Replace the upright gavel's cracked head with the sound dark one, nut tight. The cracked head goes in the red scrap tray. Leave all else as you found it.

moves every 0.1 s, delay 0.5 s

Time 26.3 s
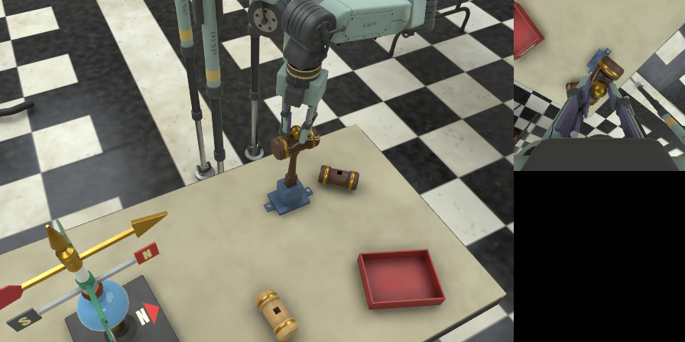C551 R519657412500600500411500546027e583623470

R500500500500488499500
R500500500500474499500
R500500500500460500500e498481510
R500500500500451500500
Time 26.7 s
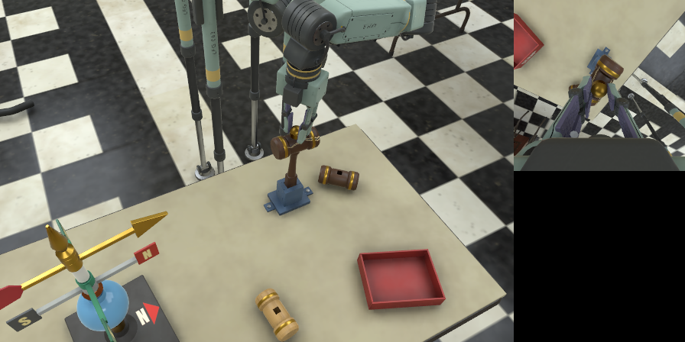C551 R519657412500600500414500551026e583624470

R500500500500448500500
R500500500500446500500
R500500500500445500500e498489506
R500500500500446500500e501501500
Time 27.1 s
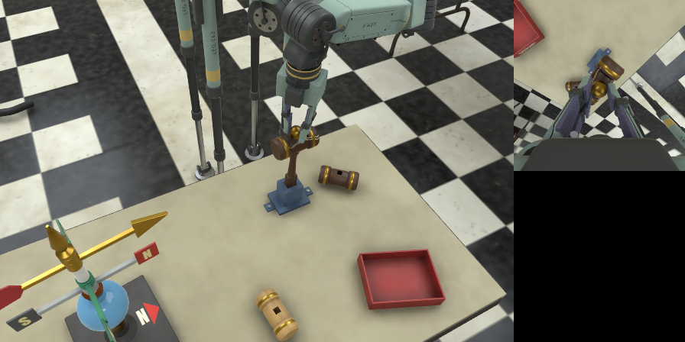C551 R519657412500600500406500534025e582622471

R500500500500446500500e500500499
R500500500500447500500e500502499
R500500500500447500500e499497502
R500500500500445501500e500499501
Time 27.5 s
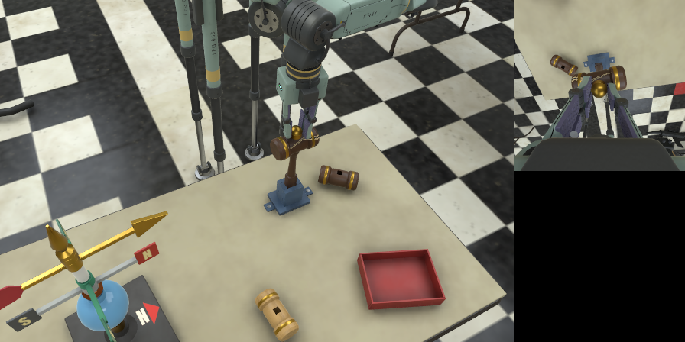C551 R519657412500600500409500459025e581612476

R500500500500445500500e500498501
R499500500500446500500e500500499
R499500500500447500500e501502499
R500500500500447501500e500500501
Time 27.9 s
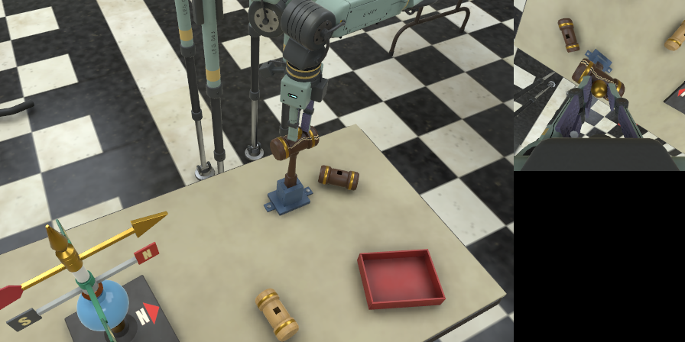C551 R519657412500600500465500406025e581612476

R500500500500445501500e501502500
R500500500500445500500e500501500
R500500500500446500500e500501499
R500500500500445501500e501503499
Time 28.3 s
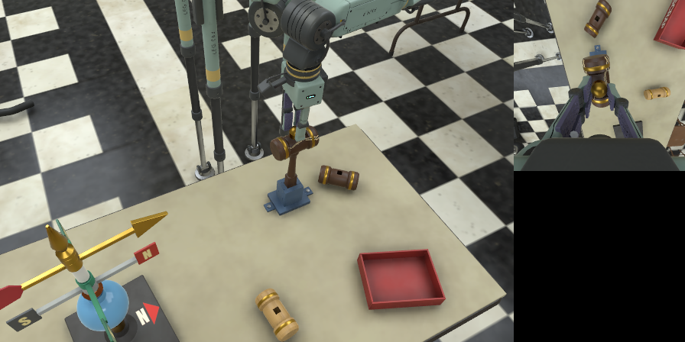C551 R519657412500600500544500410025e581611477

R500500500500446501500e500499501
R499500500500446501500e500502499
R499500499500446500500e501501500
R500500499500447500500e501501500
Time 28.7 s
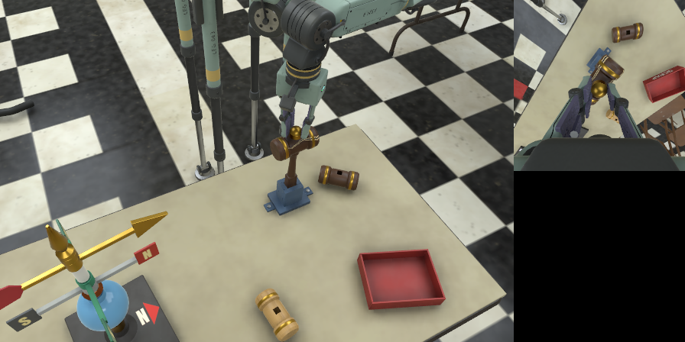C551 R519657412501600500595499469025e580611476

R500500500499446500500e502503500
R500500500499446500500e501500502
R500500499499446500500e500497503
R500500499499447500500e499496503
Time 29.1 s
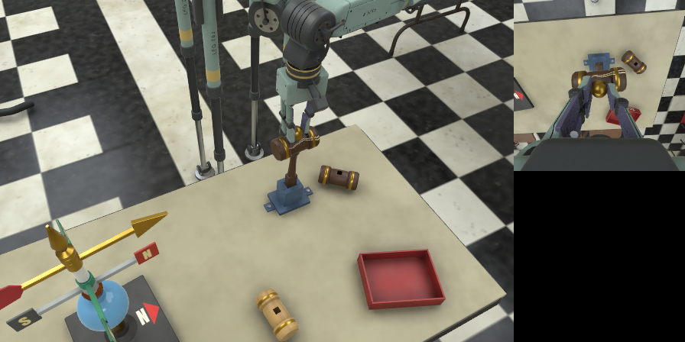C551 R519657413500600500588500548025e581611476

R500500500499457500500
R500501500499468500500
R500501500499483500500
hold
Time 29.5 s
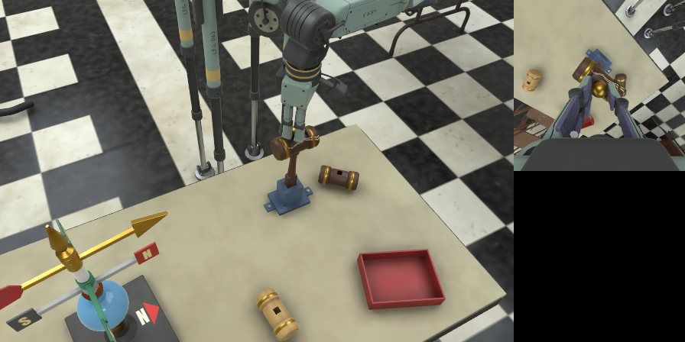C551 R519657413500600500528500596025e581611476

hold
R501500500500508500511
R500500500500518500500
R500500500500534500500e505517491
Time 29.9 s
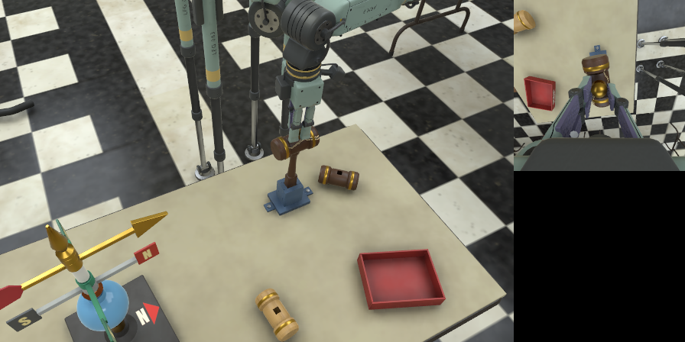C551 R519657412500600500464500593025e579608478

R500500500499548500500
R500500500499554500500
R500500500500555500500e503524486
R500500500500555499500e501512492
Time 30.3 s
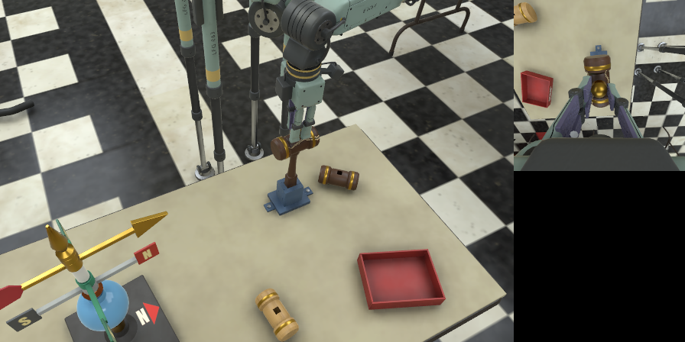C551 R519657412500600500463500593026e579608478

R500500500500555500500e500506496
R500500500500555500500e500499501
R500500499500556500500e500500500
R500500500500555500500e499498500
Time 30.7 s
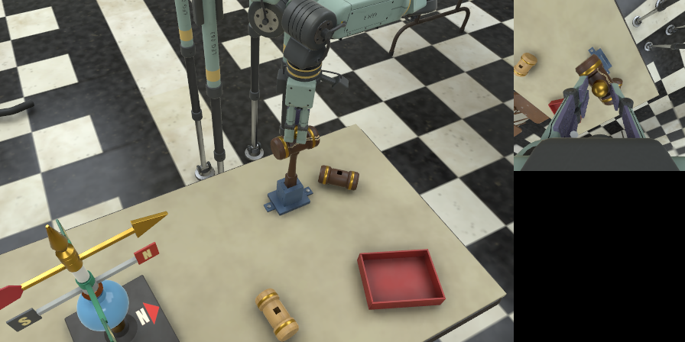C551 R519657412500600500525500597037e582616474

R500500500500554500500e500502499
R500500500500555500500e500500500
R500500500500555500500e500498501
R500500500500555500500e500500500
